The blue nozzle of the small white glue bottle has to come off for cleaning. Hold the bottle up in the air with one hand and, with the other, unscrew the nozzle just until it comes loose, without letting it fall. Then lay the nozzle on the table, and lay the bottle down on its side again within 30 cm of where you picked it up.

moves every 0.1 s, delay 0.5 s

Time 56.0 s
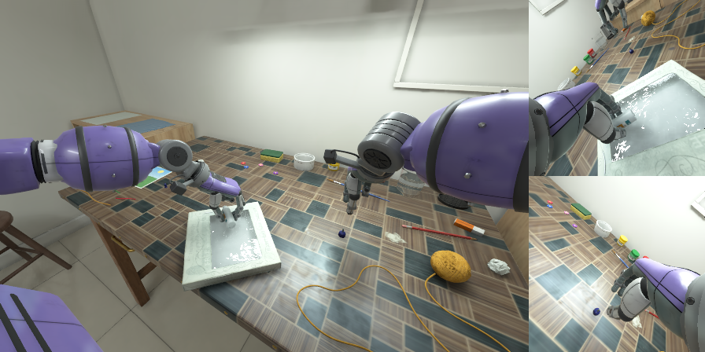C530 R554578350500600500533500595027t515526625i523568625m506568625r490540566e579515260 L477595359499600501407500462017t515470625i524438625m507439625r490457556e402531302

Lt500501500i500499500m500499500
Lt500501500i500499500m500499500
Lt500502500i500499500m500499500
Lt500502500i500498500m500499500
Lt500506500i500495500m500495500r500501502
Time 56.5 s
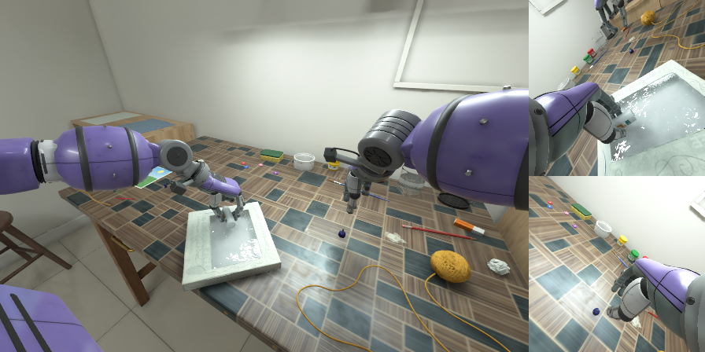C530 R554577350500600500533500595028t515525625i523568625m506568625r490540566e579515260 L477595359499600502407500462017t515471625i524438625m507439625r490457556e402531302

Lt500509500i500491500m499490500r500501505
Lt500510500m499492500r500501505
Li500494500m499496500r500501506
Li500496500r500501505
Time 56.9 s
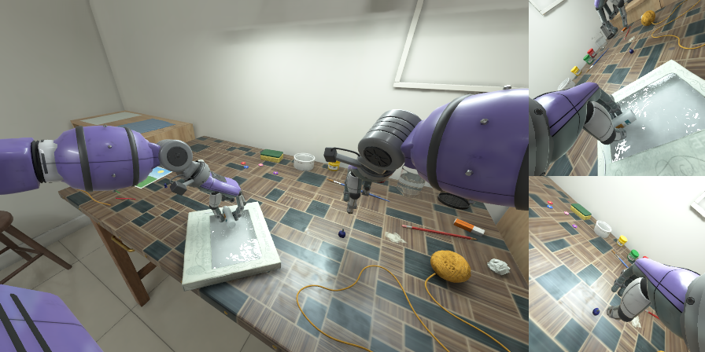C530 R554577350500600500533500595028t515525625i523568625m506568625r490540566e579515260 L477595359499600502407500462021t515472625i524436625m507436625r490457556e402531302

Lr500501504
L500500500
L500497500t500497500i499500500m500501500
L500490500t501488498i499505499m500505498r500500499
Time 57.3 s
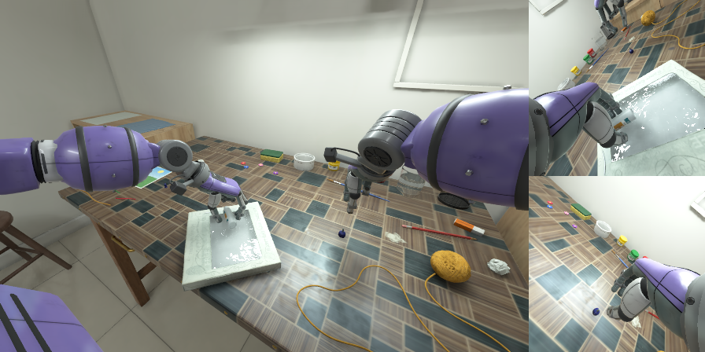C530 R554577350500600500533500595028t515525625i523568625m506568625r490540566e579515260 L477595359499600501407500462037t515480624i524428625m506427625r490458561e402531302

L500479500t501479496i499510499m500509498r500500497e497500498
L500469501t501478494i499511498m500510497e497498498
L500460501t499508502i501497501m500496502r500500502e498495498
L500457500m500492502
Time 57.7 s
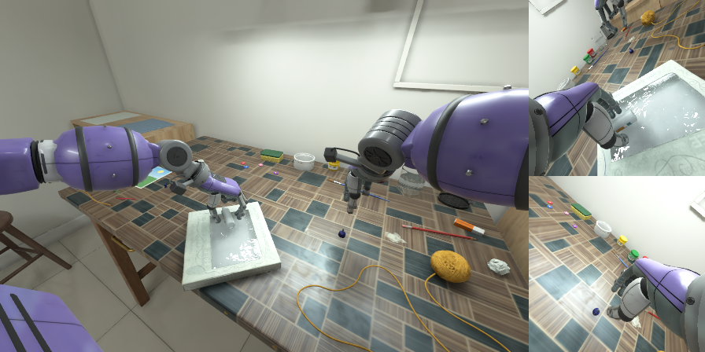C530 R554577350500600500533500595028t515525625i523568625m506568625r490540566e579515260 L477595359499600501407500462041t515482624i524426625m506427625r490460565e402531302

L500465500
L501475500
L500487500
L500496500
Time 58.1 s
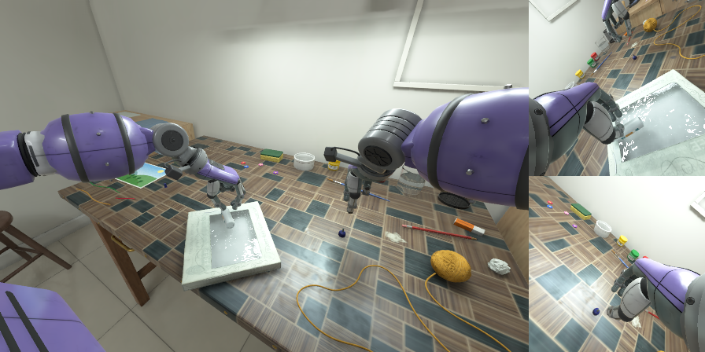C530 R554577350500600500533500595028t515525625i523568625m506568625r490540566e579515260 L477584359499600502407500462010t516461620i522436624m506436623r490460563e401531301

hold
hold
hold
hold
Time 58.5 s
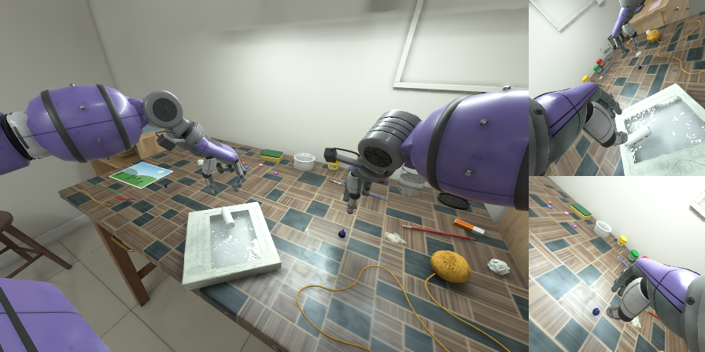C530 R554577350500600500533500595028t515525625i523568625m506568625r490540566e579515260 L477571359499600502407500462036t515478625i524428625m506428625r490460566e401528301

hold
hold
hold
hold
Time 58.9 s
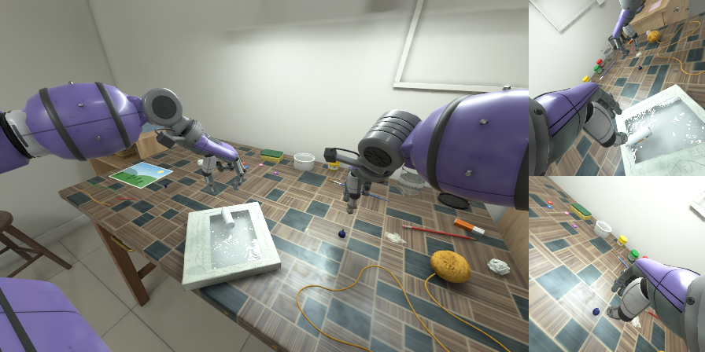C530 R554577350500600500533500595028t515525625i523568625m506568625r490540566e579515260 L477571359499600501407500462036t515479625i524428625m506428625r490460566e401528301

hold
hold
hold
hold
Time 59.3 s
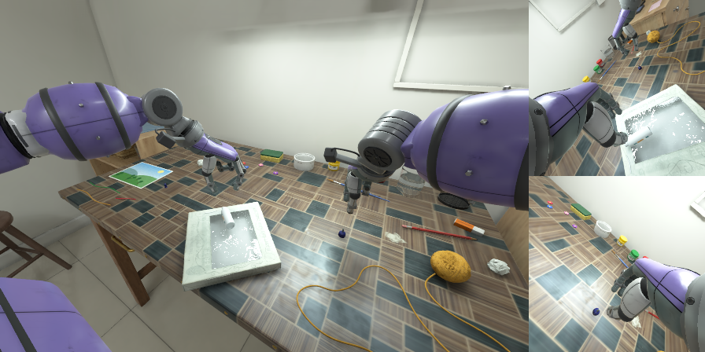C530 R554577350500600500533500595028t515525625i523568625m506568625r490540566e579515260 L477571359499600501407500462036t515479625i524428625m506428625r490460566e401528301

done
